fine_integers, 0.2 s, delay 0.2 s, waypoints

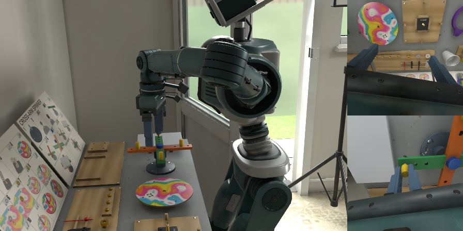R 303 -254 943, 1 0 -100, -18 98 0, 14. L 318 229 1108, 0 0 -100, 27 96 0, 110. Base. Camera 321 1279 1507, -5 -95 -31, -100 7 -3
30262,-25412,94279,-2805,31155,43,1444,31836,22870,110807,-4213,-31131,25,11000,0,0,0

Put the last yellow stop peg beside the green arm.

30261,-25412,93779,-2788,31071,46,30,31834,22872,110808,-4090,-31122,36,11000,-83,24,0
